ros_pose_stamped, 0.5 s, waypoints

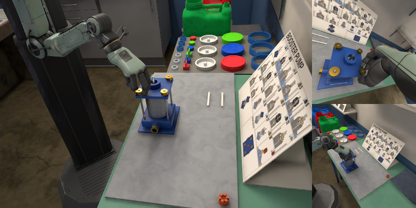R 422 215 1005, 0 0 -100, 95 30 -1, 32, tips 19 31 148, 30 82 150, 8 82 150, -13 48 79. Base. Camera 1186 -53 1548, -73 31 -61, 48 87 -13
pose: {position: {x: 0.4219, y: 0.2154, z: 1.0050}, orientation: {x: -0.589, y: -0.808, z: 0.003, w: 0.000}}
gripper: {position: 0.0320}
thumb: {thumb_x: 0.0190, thumb_y: 0.0306, thumb_z: 0.1485}
index: {index_x: 0.0304, index_y: 0.0817, index_z: 0.1499}
middle: {middle_x: 0.0081, middle_y: 0.0817, middle_z: 0.1496}
ring: {ring_x: -0.0134, ring_y: 0.0485, ring_z: 0.0793}
base: {forward: 0.0000, left: 0.0000, turn_left: 0.000}

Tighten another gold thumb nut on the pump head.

pose: {position: {x: 0.4222, y: 0.2148, z: 1.0047}, orientation: {x: -0.588, y: -0.809, z: 0.000, w: 0.000}}
gripper: {position: 0.0212}
thumb: {thumb_x: 0.0190, thumb_y: 0.0372, thumb_z: 0.1485}
index: {index_x: 0.0304, index_y: 0.0751, index_z: 0.1499}
middle: {middle_x: 0.0081, middle_y: 0.0750, middle_z: 0.1496}
ring: {ring_x: -0.0133, ring_y: 0.0485, ring_z: 0.0792}
